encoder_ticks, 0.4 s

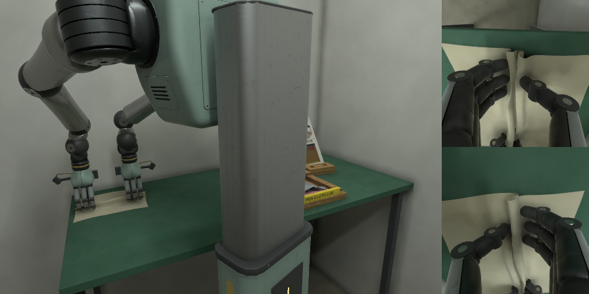R joints 76 -3 -119 54 -59 6 -8, 555 -1 16, -2 0 -100, -94 35 2, 17, tips 0 -15 141, 23 16 145, 0 19 145, -23 16 145. L joints 80 9 -129 52 -52 15 -59, 616 161 16, -1 1 -100, 93 -36 -2, 13, tips 0 15 142, 23 -18 145, 0 -16 145, -23 -18 145. Torso joints 850. Base. Camera -455 436 490, 71 -65 -26, -68 -73 -3
2915,2016,690,2665,1377,2111,1959,17,0,-15,141,23,16,145,0,19,145,-23,16,145,2960,2156,581,2645,1460,2219,1371,13,0,15,142,23,-18,145,0,-16,145,-23,-18,145,850,0,0,2048

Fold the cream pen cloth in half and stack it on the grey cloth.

2912,2012,687,2654,1379,2114,1955,20,0,-20,144,23,16,146,0,17,147,-23,16,146,2955,2151,579,2631,1463,2224,1367,19,0,20,144,23,-16,147,0,-16,147,-23,-18,146,850,0,0,2048
